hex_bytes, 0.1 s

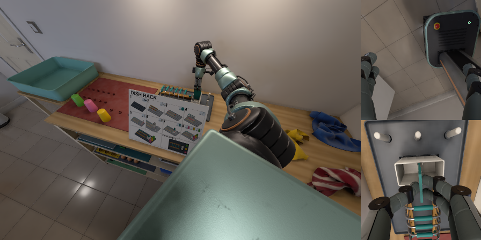R 117 501 681, 0 100 -4, -29 -4 -96, 0, tips 0 -8 145, 12 8 147, -12 8 146. L -238 734 -217, 6 100 -1, 75 -4 66, 126, tips 0 75 145, 12 -74 147, -12 -74 147. Base. Head -50 51. Camera 1522, 0 78 63, 100 0 0

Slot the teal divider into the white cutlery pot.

8017FE857800800800FFF8008008008007FA7EC800800800800800800800800800000800800800800800800800800800800800800800800
